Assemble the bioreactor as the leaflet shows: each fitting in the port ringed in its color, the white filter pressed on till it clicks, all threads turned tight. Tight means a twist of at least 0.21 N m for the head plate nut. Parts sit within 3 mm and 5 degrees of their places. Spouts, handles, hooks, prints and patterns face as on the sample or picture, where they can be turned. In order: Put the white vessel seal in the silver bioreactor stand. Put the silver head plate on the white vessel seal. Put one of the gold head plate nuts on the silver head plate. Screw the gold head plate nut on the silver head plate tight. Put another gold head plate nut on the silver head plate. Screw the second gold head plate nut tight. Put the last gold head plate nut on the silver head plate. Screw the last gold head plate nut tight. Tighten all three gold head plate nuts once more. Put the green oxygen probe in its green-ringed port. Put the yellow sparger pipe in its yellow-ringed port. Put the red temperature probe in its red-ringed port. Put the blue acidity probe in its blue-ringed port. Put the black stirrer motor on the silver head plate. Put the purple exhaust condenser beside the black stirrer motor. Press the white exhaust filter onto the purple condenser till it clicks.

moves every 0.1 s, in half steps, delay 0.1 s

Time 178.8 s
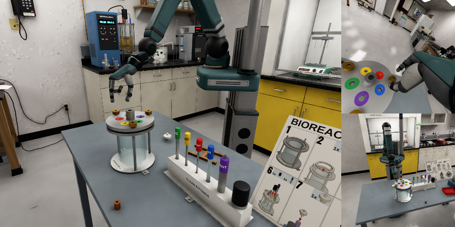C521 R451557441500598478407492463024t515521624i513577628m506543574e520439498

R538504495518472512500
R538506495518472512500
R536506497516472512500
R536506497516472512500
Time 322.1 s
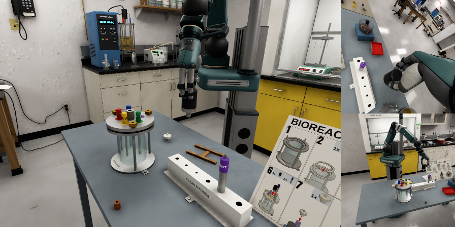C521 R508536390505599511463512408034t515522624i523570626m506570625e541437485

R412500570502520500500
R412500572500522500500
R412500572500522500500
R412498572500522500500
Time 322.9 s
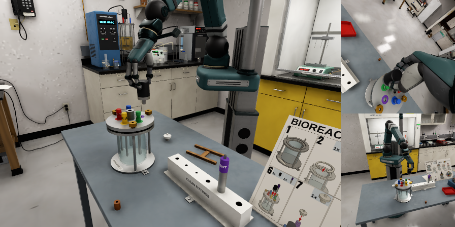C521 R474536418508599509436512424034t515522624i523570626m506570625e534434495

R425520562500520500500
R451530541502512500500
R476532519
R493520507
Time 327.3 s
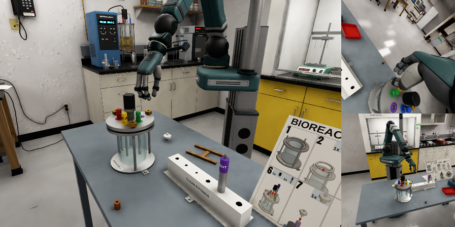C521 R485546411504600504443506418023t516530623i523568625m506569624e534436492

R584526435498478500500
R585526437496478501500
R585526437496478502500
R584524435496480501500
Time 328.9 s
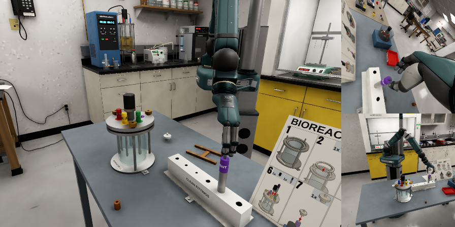C521 R537569370500600500485500401035t515522624i524572625m506572625e547454461

hold
R500512502
R500524502
R500532502
R500534502
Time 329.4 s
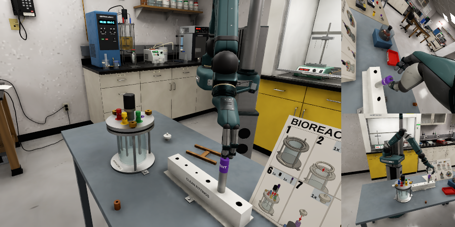C521 R538571370500600500485500401035t515522624i524572625m506572625e547456460

R502530502
R502524500
R500512500
hold
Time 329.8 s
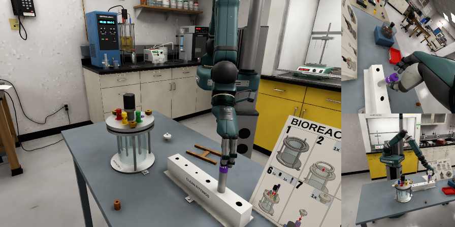C521 R538578370500600500485500401035t515522624i524572625m506572625e547459457

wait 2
R500500500
hold
Rt500505500i500495500m500496500
hold
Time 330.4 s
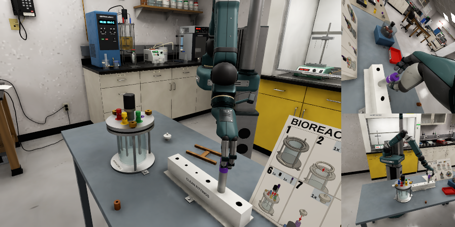C521 R538578370500600500485500401035t515522624i524572625m506572625e547459457

Rt500505500i500494500m500496500
Rt500504500i500494500m500496500
Rt500504500i500494500m500496500
Rt500504500i500494500m500496500
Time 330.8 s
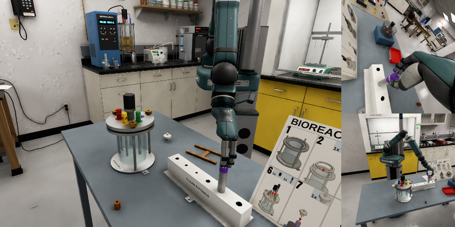C521 R538578370500600500485500401021t515528624i524564626m506566625e547459457

Rt500504500i500494500m500496500
Rt500499500i499499500m500496500
Rt500501499i499498499m501500500
Rt501511497i499494498m500497499
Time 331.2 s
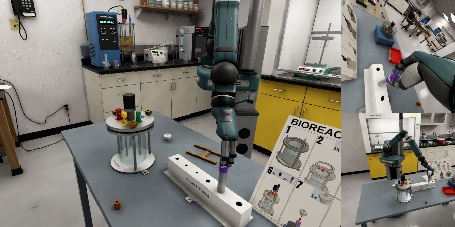C521 R538578370500600500485500401019t515528625i524561626m506563625e547459457

Rt502520494i499490497m500494497
Rt503525492i498488496m499490496
Rt503523492
Ri497487495m499489495
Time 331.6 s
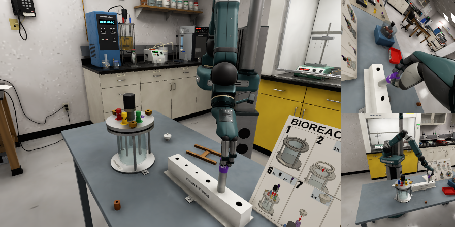C521 R538578370500600500485500401015t515531624i525560626m506563625e547459457

hold
hold
R500480500
R498458502
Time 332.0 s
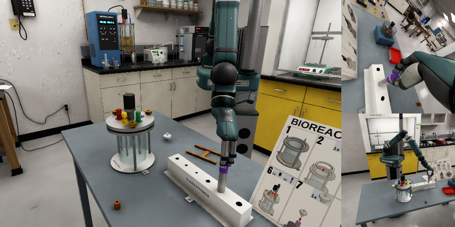C521 R538578370500600500485500401015t515531624i524560626m506562625e547459457

R487438512500502500500
R475428525500504500500
R457434542500510500500
R443446558500514500500
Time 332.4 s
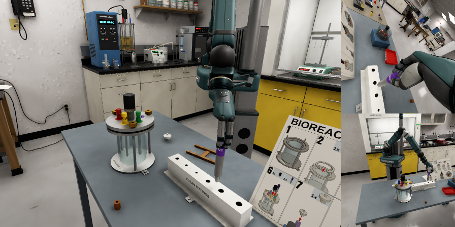C521 R534565374500600500482500402015t515531624i524560626m506562625e546452464

R434454565500514500500
R432458565500516500500
R430460565502516500500
R430460565502516500500
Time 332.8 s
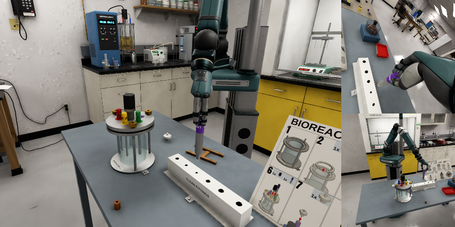C521 R518554389500600499469499405015t515531624i524560626m506562625e542440479

R430458565500518500500
R428458568500518500500
R428458568502518500500
R428460566502518500500
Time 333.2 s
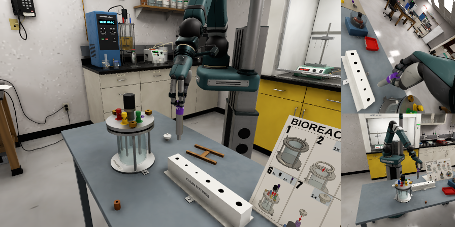C521 R505546402500600499458499409015t515531624i524560626m506562625e541435488

R428460566500520500500
R428458568500520500500
R428458568502520500500
R428460568502520500500
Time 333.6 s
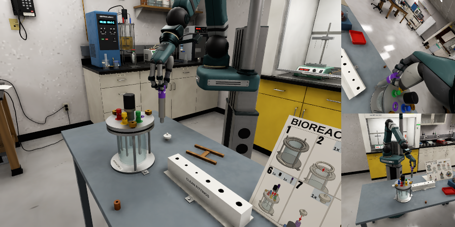C521 R491537416500600499445499417015t515531624i524560626m506562625e541431500

R426464570500522502500
R426472570500522502500
R431496563502520500500
R440522554502516500500
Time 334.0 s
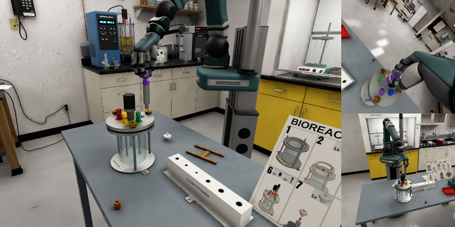C521 R476530430500600499432499427015t515531624i524560626m506562625e542429508

R462536533500510502500
R484536514
R497522506
hold
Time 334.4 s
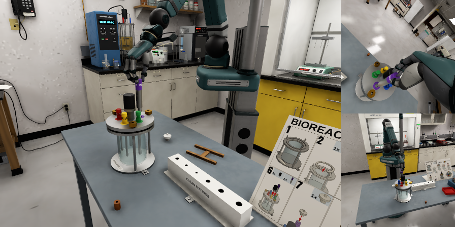C521 R470538436500600500428500431015t515531624i524560626m506562625e538430506

Rt502522492m500490496
hold
hold
R500506498
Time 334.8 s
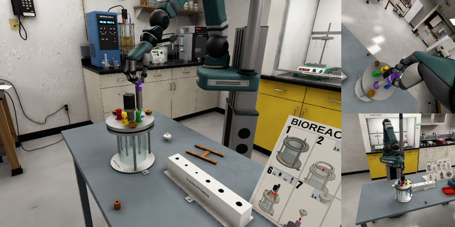C521 R470538436499600500428499431015t514531624i524560625m506563625e538430506

R502514498
R502516498
R502514500
R502512500
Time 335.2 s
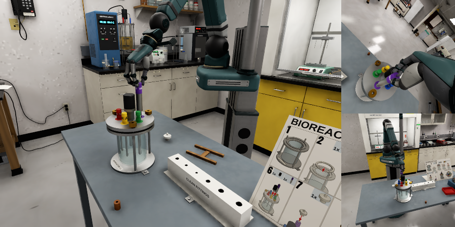C521 R470541435500600500428499431015t514531624i524560625m506563625e537430505

R500512502
R498514502500502500500
R500518502500502498500
R500522502500502498500
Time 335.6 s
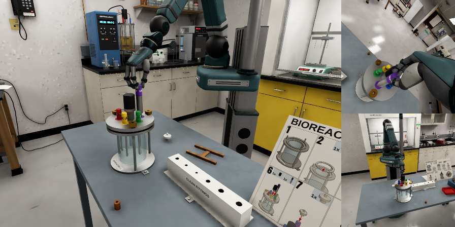C521 R470543436500600499427499431015t514531624i524560625m506563625e535431503

R500524502
R501526504500502500500
R500524502
R500518502
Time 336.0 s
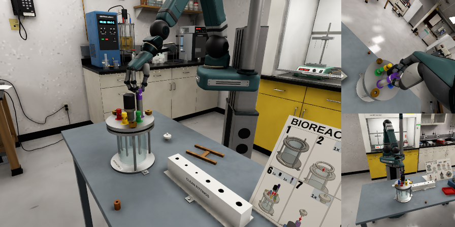C521 R470547436500600498427499432015t514531624i524560625m506563625e533432502

hold
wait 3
R500510502t501511497i499494498m500495498
R500506502t500499500i500499500m500499500
Rt500498500i500502500m500502500
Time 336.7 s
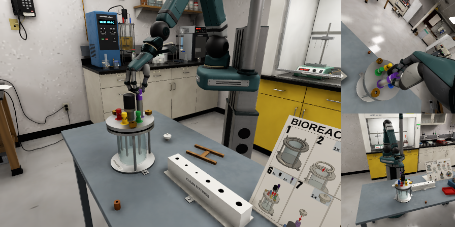C521 R470547436500600498427499432016t514531624i524560625m506563625e533432502

Rt500496500i500504500m500504500
Rt500494500i500510500m500508500
R500500500500500500500t501494500i499510499
Rt501497500i499506500m501507501
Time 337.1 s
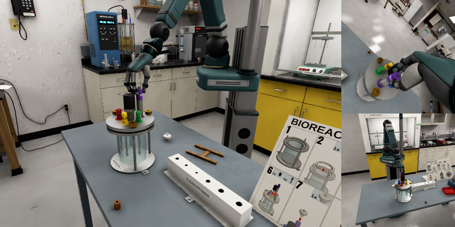C521 R470548436500600499426499432024t514526624i525565625m506566624e533432502

Rt501500500i500501500m501506501
hold
Rm501506502
R498494498
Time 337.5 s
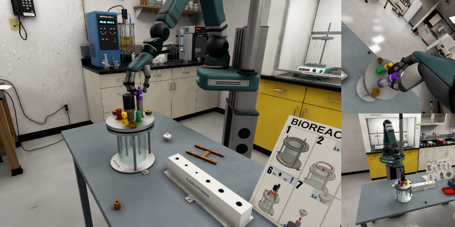C521 R470548436500600499426499432031t515524624i524570625m506570624e533432502

R500476498
R500454500
R500430502m499497500
R500420502m499496499
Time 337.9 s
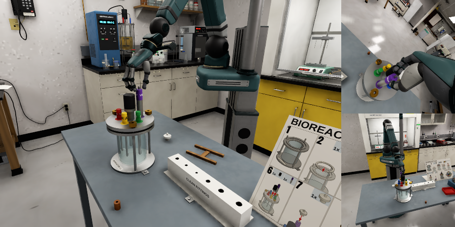C521 R470540436500600499426499432033t515524624i524570625m507575626e538430506

R500434500m499496499
R500456498
R500480498m500499500
hold
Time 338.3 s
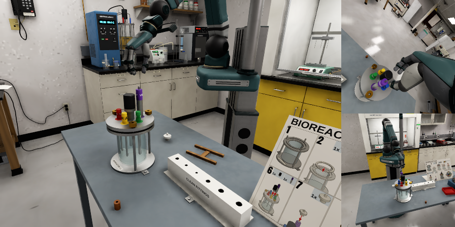C521 R470528436500600499427499432031t515524624i524570625m506571625e542428510

hold
hold
R500500502
hold
R500500502
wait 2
B499500502
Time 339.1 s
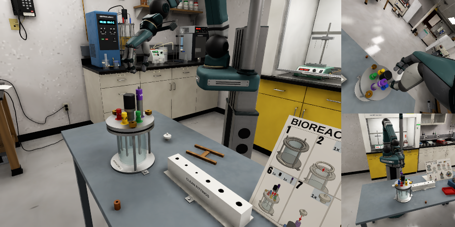C521 R470528436500600499426499432031t515524624i524570625m506570625e542428510

B494500513
B486500529
B478499546
R506498499 B473499557
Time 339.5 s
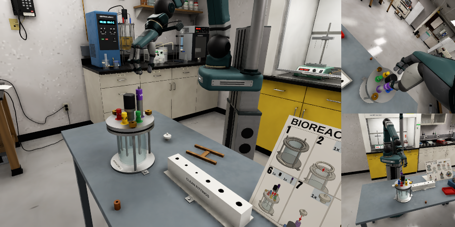C521 R479528430501600499431500428031t515524624i524570625m506570625e546428509

R504500499 B471498562
B471498560
B475499553
B481499539
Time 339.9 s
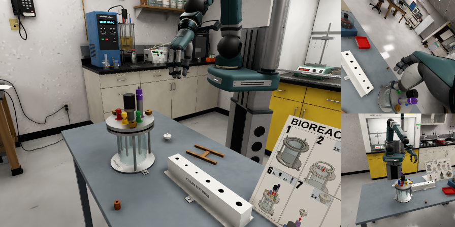C521 R511528414501600499445499416031t515524624i524570625m506570625e561428505

R496500501 B488500525
R494500501
R496500501
hold
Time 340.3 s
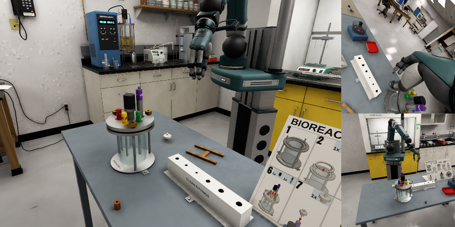C521 R521528411501600499450499413031t515524624i524570625m506570625e568428504

hold
hold
R500480502t500490500i500509500m500509500
R495468509500502500500
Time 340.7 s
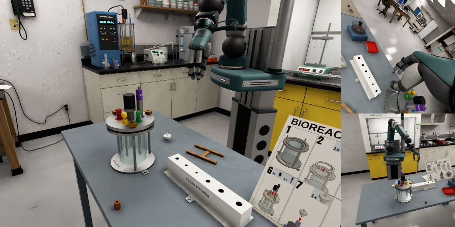C521 R521528411501600499450499413031t515524624i524570625m506570625e568428504

R486496534500506500500t500492500
R477538559500512500500
R472564568500514500500
R470574568500514500500
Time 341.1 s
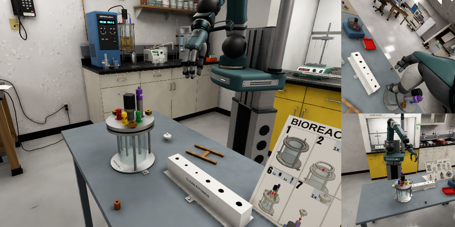C521 R518530420501600499445499416049t515515624i524579625m506579625e569427508

R470576568502514500500
R470576568502514500500
R470578568500516502500
R468578569500516502500
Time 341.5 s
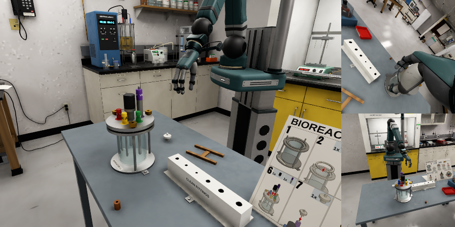C521 R512547434500600499436500423050t515514624i524579625m506579625e565428505

R470576568502518500500
R471576570502518500500
R471576570500518502500
R468576569500518502500
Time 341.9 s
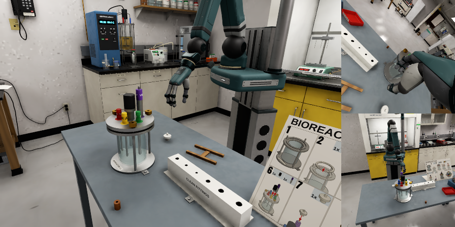C521 R506564449500600499426500432050t515514624i524579625m506579625e555432499

R468576569502518500500
R471578570502520500500
R471578570500520500500
R470576568500520502500
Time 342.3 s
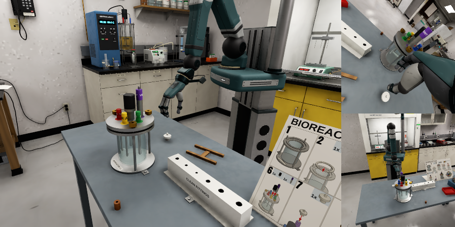C521 R501581463500600500417500444050t515514624i524579625m506579625e539440493

R474576564500518502500
R479574553502516500500
R486562534502510500500
R494544517
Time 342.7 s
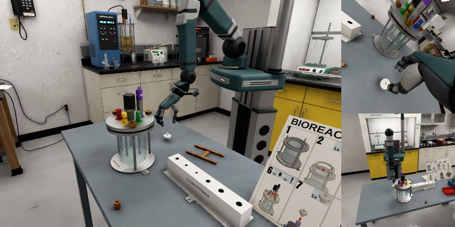C521 R496597475501600500411500455050t515514624i524579625m506579625e521455492

R497522506500502502500
hold
hold
hold
hold
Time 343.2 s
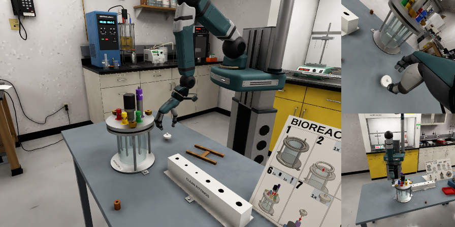C521 R495601476500600500410500456050t515514624i524579625m506579625e516461491

R500514502
R500530502
R500540500
R500544500
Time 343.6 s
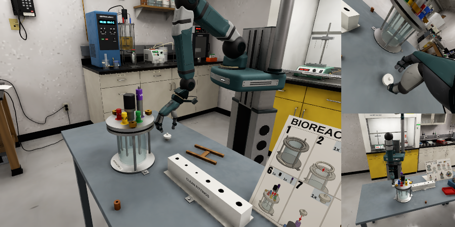C521 R495606476500600500410500456050t515514624i524579625m506579625e514464490

R502540500
R500528500
R500514500
hold
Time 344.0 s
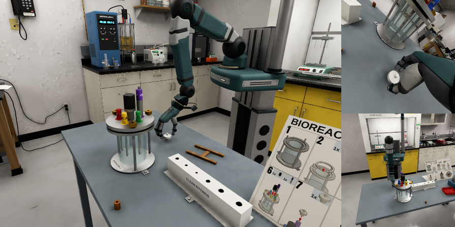C521 R495613476500600500410500456050t515514624i524579625m506579625e509473488

hold
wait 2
Rt500506500i499495500m500495500
hold
Ri500495500m500495500
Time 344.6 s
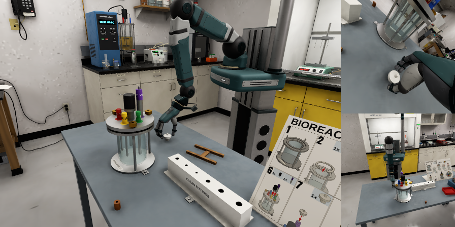C521 R495613476500600500410500456042t515518624i524575625m506576625e509473487

Rt500504500i500495500m500495500
Rt500504500i500495500m500495500
Ri500495500m500495500
Rt500499500i501500500m500495500
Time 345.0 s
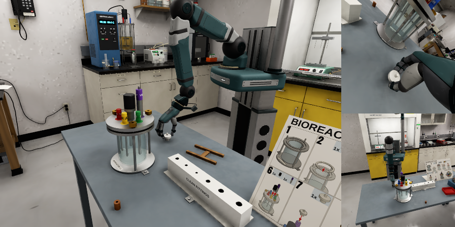C521 R495613476500600500410500456034t515521624i524571625m506571625e509473487

Rt500505499i500498499m500498499
Rt501518496i499492498m500493497
Rt502525493i498489497m500491496
Rt502522494
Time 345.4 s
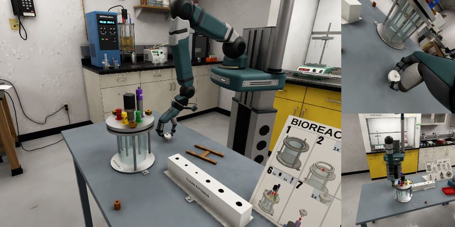C521 R495613476500600500410500456031t515523624i524570625m506569625e509473487

Rt502522494i498488497m500490496
hold
hold
R500482500m499490497
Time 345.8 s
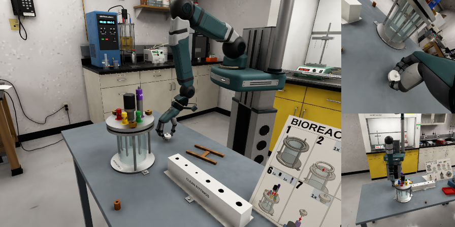C521 R495613476500600500410500456030t515523624i524569625m506568625e509473487

R500458500
R500434498
R499416496
R495406493500498500500
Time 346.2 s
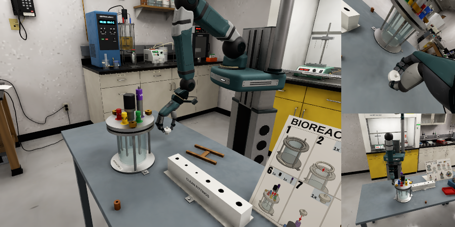C521 R495603476500600500410500456030t515523624i524569625m505568625e514465490

R493402489t502523493i499488497m500490496
R490402481500496500500t502525493i499487497m500489496
R485404476
R480406470502494498500t502526492i498486497m500488496
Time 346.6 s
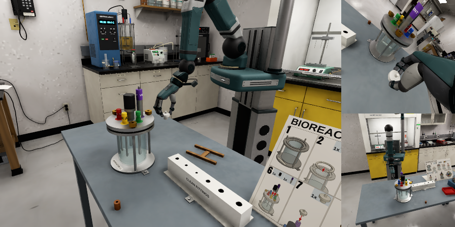C521 R493581473499600500411499454030t515524624i524569625m505568625e530445497

R477408465502494498500
R474410457500494500500i498486496
R472414453500494500500
R467420448500492500500
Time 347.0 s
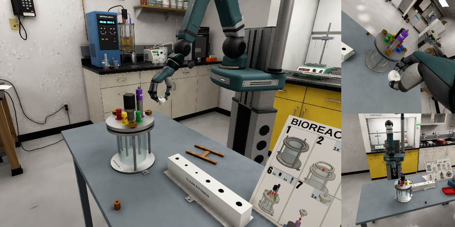C521 R488561465500600500414500450030t515524624i524569625m506568625e548433504

R465422444500492500500
R464424440500494500500
R464428440498494500500t502528491
R462428440498494500500
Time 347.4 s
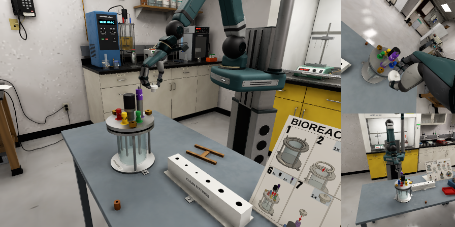C521 R480544453500600500416500445030t515524624i524569625m506568625e555430506

R462428440500494500500t503529491i498485496m500487495
R462436440500494500500
R466450442500494500500t503529490
R477484461
